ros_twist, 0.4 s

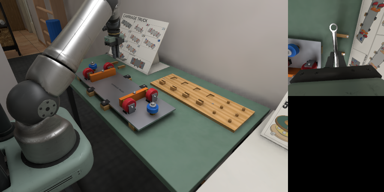R 527 423 47, 0 0 -100, 97 22 0, 13. Base. Camera 27 -465 423, 53 65 -55, 78 -62 1

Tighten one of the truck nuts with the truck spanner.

twist: {linear: {x: -0.052, y: -0.113, z: 0.066}, angular: {x: 0.01, y: 0.00, z: -0.12}}
gripper: {position: 0.007}
cmd_vel: {linear: {x: 0.000, y: 0.000}, angular: {z: 0.000}}
